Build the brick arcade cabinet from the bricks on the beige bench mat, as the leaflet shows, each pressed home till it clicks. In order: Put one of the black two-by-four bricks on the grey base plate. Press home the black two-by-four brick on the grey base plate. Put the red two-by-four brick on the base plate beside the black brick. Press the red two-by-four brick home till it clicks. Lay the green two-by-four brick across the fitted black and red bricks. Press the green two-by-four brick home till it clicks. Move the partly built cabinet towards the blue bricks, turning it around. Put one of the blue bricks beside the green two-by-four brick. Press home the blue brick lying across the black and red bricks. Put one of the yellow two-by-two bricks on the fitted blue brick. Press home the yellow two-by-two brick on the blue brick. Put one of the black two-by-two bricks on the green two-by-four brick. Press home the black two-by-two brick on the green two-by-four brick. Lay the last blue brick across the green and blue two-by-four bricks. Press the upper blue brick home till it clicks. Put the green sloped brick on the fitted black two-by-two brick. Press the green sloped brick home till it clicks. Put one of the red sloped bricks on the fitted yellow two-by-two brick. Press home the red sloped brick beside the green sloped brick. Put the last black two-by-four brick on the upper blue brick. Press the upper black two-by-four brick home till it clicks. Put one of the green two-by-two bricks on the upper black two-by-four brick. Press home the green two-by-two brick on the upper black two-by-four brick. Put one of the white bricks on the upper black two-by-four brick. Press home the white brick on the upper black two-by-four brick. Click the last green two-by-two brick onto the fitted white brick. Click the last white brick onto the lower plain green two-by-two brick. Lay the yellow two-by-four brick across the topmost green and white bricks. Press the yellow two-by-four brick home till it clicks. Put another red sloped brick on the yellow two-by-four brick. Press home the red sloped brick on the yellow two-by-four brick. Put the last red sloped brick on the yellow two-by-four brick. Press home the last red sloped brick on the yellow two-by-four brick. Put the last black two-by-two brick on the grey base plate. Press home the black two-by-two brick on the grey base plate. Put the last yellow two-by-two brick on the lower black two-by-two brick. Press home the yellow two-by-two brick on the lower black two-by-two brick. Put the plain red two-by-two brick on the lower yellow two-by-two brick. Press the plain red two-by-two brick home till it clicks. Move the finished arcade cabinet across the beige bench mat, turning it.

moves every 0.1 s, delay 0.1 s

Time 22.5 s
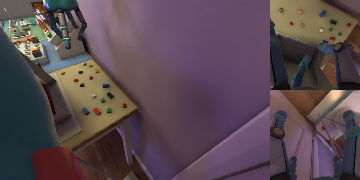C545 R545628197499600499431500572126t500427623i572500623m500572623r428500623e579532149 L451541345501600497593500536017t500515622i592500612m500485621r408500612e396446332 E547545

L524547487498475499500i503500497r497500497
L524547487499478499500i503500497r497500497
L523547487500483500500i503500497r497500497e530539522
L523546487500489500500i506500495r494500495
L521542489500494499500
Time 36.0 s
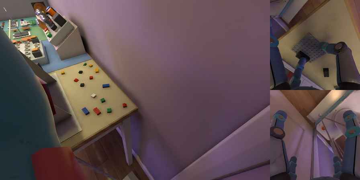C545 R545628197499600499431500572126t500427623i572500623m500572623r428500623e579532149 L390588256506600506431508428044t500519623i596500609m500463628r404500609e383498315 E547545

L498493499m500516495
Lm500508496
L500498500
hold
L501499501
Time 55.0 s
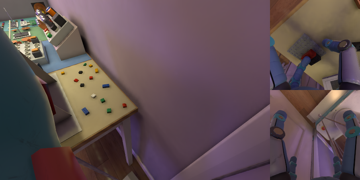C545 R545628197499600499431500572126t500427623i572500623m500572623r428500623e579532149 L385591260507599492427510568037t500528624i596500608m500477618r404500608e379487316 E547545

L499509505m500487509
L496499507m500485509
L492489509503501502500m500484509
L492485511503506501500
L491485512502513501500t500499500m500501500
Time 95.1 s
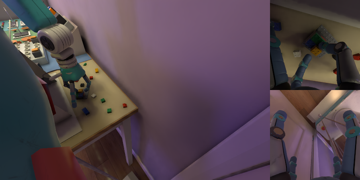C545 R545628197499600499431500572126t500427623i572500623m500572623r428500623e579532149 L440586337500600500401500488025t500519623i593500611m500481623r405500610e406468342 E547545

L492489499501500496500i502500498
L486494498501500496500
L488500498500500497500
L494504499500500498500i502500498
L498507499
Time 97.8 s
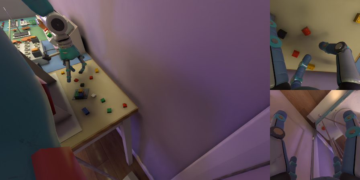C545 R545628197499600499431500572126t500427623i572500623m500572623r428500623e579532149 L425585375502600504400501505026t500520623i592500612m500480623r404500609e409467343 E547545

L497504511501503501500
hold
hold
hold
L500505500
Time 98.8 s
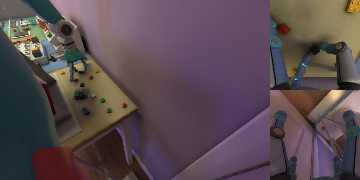C545 R545628197499600499431500572126t500427623i572500623m500572623r428500623e579532149 L424591379500600505400500508023t500518623i592500612m500481623r404500609e411474344 E547545

Lt500498500i504500496m500503500r499500500
Lt500499500m500502500
Lt500495498i503500497m500506498r501500501
L500497499500501500500i501500500m500507497r504500503
L501491496500507500500t500495498i499500501m500507497r505500504
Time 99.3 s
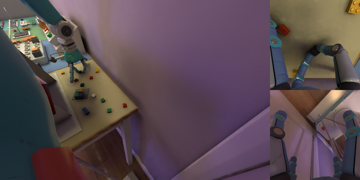C545 R545628197499600499431500572126t500427623i572500623m500572623r428500623e579532149 L424592379500600505400500508013t500513623i592500612m500487623r405500609e411474344 E547545

L502485490500514500500i498500501
L505483477501523500500i497500502r505500504
Re499500500 L508486464500530500500i497500502r505500504e494477497
L510488456500533500500i495500503r505500504
L512490452500533500500
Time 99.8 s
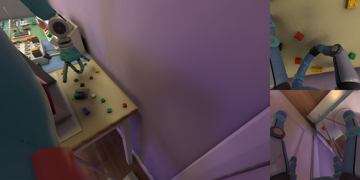C545 R545628197499600499431500572126t500427623i572500623m500572623r428500623e579532149 L427585367502600505411500546012t500512623i589500614m500487623r412500615e407464343 E547545

L512492451500533499500i495500503r501500500
L511493454500534499500r498500499
L509494459500534500500
L508497465500533500500
L506501475500532500500
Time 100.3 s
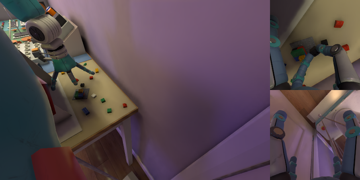C545 R545628197499600499431500572126t500427623i572500623m500572623r428500623e579532149 L433582343505600502455500589012t500512623i584500617m500487623r414500617e403461340 E547545

L504504485500529500500
L502503493500518500500
hold
hold
L499499500500500500500
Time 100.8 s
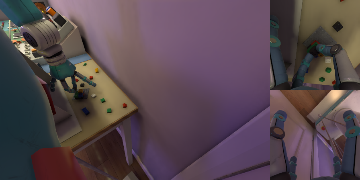C545 R545628197499600499431500572126t500427623i572500623m500572623r428500623e579532149 L434583337505600501488500599012t500512623i584500618m500487623r413500616e404463341 E547545

hold
L500500500
L502502500500499500500
L503505500
L503505500500499500500
L503503500
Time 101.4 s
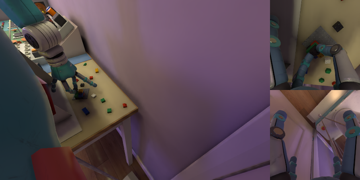C545 R545628197499600499431500572126t500427623i572500623m500572623r428500623e579532149 L435585337505600501487500599012t500512623i584500618m500487623r413500616e405465342 E547545

L501502500
L500503500
hold
hold
L500499500
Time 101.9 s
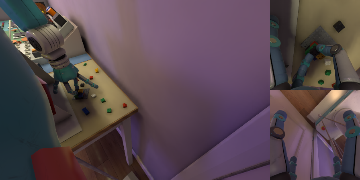C545 R545628197499600499431500572126t500427623i572500623m500572623r428500623e579532149 L436586337505600501487500599012t500513623i584500618m500487623r413500616e406466342 E547545

L500497500
hold
hold
L500500500
L500502500
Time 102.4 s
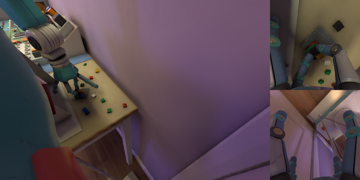C545 R545628197499600499431500572126t500427623i572500623m500572623r428500623e579532149 L436586337505600501487500599012t500513623i584500618m500487623r413500616e406465342 E547545

hold
hold
L500499500
Lt500497498m500504498
L500499500t500499499m500501499r499500500
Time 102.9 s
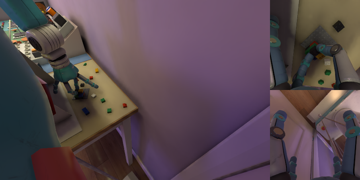C545 R545628197499600499431500572126t500427623i572500623m500572623r428500623e579532149 L436586337505600501487500599012t500513623i584500618m500487623r413500616e406466342 E547545

Lt500501500m500499500
Lt500502500m500498500
Lt500503500m500497500
Lt500504500m500495500r501500501
Lt500505500i506500496m500495500r496500497
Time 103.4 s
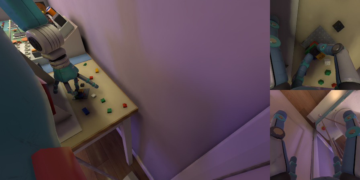C545 R545628197499600499431500572126t500427623i572500623m500572623r428500623e579532149 L436586337505600501487500599018t500516623i584500618m500484623r413500616e406466342 E547545

Li509500494r494500495
L500497500t500502500i509500494r495500496
L500492500499500501500i508500494
L499487501497500502500
L499489508496500502500r497500497
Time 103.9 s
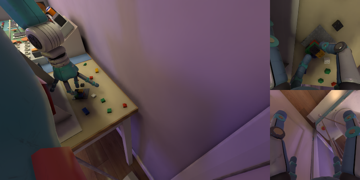C545 R545628197499600499431500572126t500427623i572500623m500572623r428500623e579532149 L436583337504600499487502599026t500520623i595500610m500481623r409500613e406463342 E547545

L499494514495500502500r497500497
L499500511496500502500i501500499r497500497e505499503
L500504506498500502500r497500498e503505502
L499506501499500501500e501509501
L500507499
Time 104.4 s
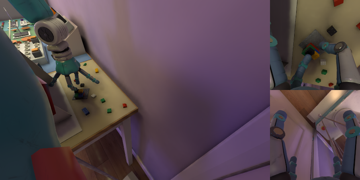C545 R545628197499600499431500572126t500427623i572500623m500572623r428500623e579532149 L436584342501600493487507599026t500520623i596500609m500481623r408500612e409463343 E547545

L499507498r496500496
L498508499m500498502
L498509500m500496503
L498509501m500494505
Lm500492506
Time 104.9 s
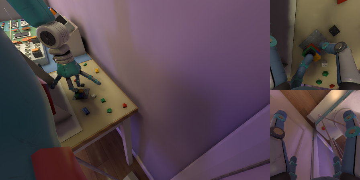C545 R545628197499600499431500572126t500427623i572500623m500572623r428500623e579532149 L436586341502600492487508599020t500520623i596500609m500486618r404500609e409465344 E547545

Lm500490508
Lm500488509
Lm500486509
L497507504m500485509
L498498508m500483509
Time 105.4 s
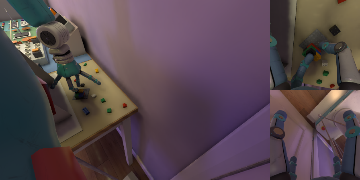C545 R545628197499600499431500572126t500427623i572500623m500572623r428500623e579532149 L436585341502600492487508599020t500520623i596500609m500486619r404500608e409465344 E547545

L500489511m500482509
L507488505501497500500m500485506
L517490496501494500500t500503500m500496500
L530494489502488500500t500508500m500500496
L539498485503482499500m500502495
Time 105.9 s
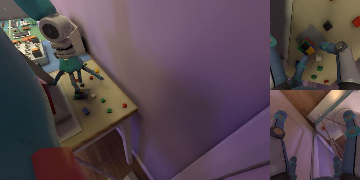C545 R545628197499600499431500572126t500427623i572500623m500572623r428500623e579532149 L443581341502600494477506597038t500522623i596500609m500471627r404500608e410463344 E547545

L542500477504477499500m500501496
L539500469504473499500
L526501460504471499500
L510502456504473500500
L491505463503482499500
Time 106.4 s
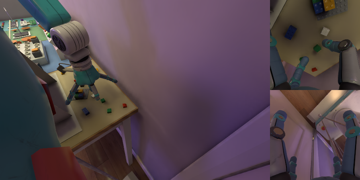C545 R545628197499600499431500572126t500427623i572500623m500572623r428500623e579532149 L459582323503600502435500576042t500527623i596500609m500472623r404500608e414476345 E547545

L478508475501492499500
L476510485
L482509492
L491505497
L497501499
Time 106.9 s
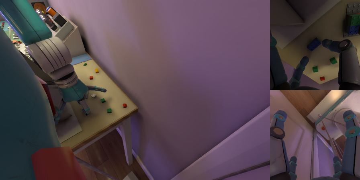C545 R545628197499600499431500572126t500427623i572500623m500572623r428500623e579532149 L450587315504600504430500572042t500527623i596500609m500472623r404500608e408480342 E547545

hold
hold
L500505500
L501511499
L501511499
L501508500t500496500m500503500
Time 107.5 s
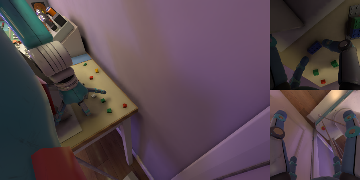C545 R545628197499600499431500572126t500427623i572500623m500572623r428500623e579532149 L450590315504600503430500572042t500527623i596500609m500472623r404500608e409483342 E547545

L500504500t500490500m500510500
L500501500t500497499i499500501m500505499r501500501
Lt500498500i500500499m500502500r499500500
Lt500499500m500501500
Lt500494499i498500502m500506499r502500502
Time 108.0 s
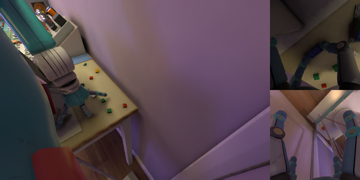C545 R545628197499600499431500572126t500427623i572500623m500572623r428500623e579532149 L450592315504600503430500572032t500522623i595500609m500477623r404500608e410484342 E547545

L500498501500499500500i498500502m500507498r505500504
L500492506500492500500i497500503r505500504
L500486512500483500500t500496498i495500504m500507497r505500504
L499485516500473500500i495500504r505500504
L498487519500467500500i495500504m500506498r505500504
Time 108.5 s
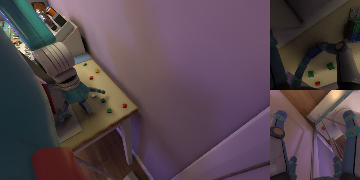C545 R545628197499600499431500572126t500427623i572500623m500572623r428500623e579532149 L450588319503600504419500558028t500520623i592500612m500479623r409500612e407480341 E547545

L495489520500465500500i495500504r506500504e495487499
L491490519500465500500i495500503
L485491518500466500500
L479492517500471500500i498500501r503500502
L478496513500483500500i497500501
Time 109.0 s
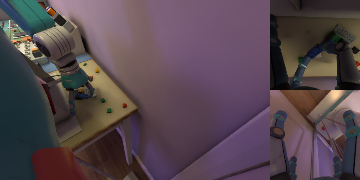C545 R545628197499600499431500572126t500427623i572500623m500572623r428500623e579532149 L445583329500600505400500498028t500520623i585500617m500479623r415500617e402472339 E547545

L481500508500494500500
L489501503
hold
hold
hold
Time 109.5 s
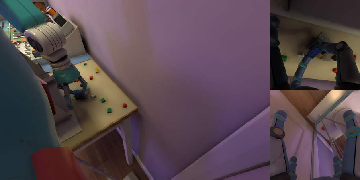C545 R545628197499600499431500572126t500427623i572500623m500572623r428500623e579532149 L439583332499600505401500487028t500520623i582500618m500479623r417500618e400469338 E547545

L500502500
L499505500500499500500
L499505501
L500504502
L500503501
L499502500
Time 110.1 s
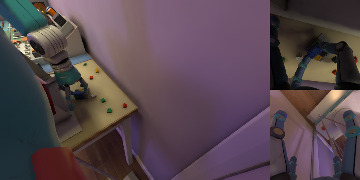C545 R545628197499600499431500572126t500427623i572500623m500572623r428500623e579532149 L439586333499600505401500487028t500520623i582500618m500479623r417500618e401472339 E547545

L499501500
hold
hold
L499498500
L499497500
hold
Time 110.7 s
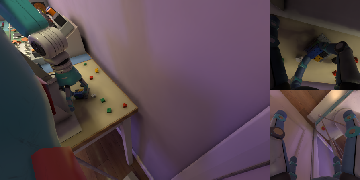C545 R545628197499600499431500572126t500427623i572500623m500572623r428500623e579532149 L438586333499600505401500487028t500520622i582500618m500478623r417500618e400471339 E547545

hold
L500500499
L500502499
hold
hold
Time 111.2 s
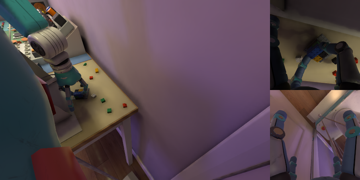C545 R545628197499600499431500572126t500427623i572500623m500572623r428500623e579532149 L438586333499600505401500487028t500520622i582500618m500479623r417500618e401472339 E547545

L500499500
L500498500t500497499m500505498
Lt500499500m500502500
Lt500501500m500499500
Lt500502500m500498500
Lt500503500m500496500
Lt500504500m500496500
Lt500504500i503500498r497500498
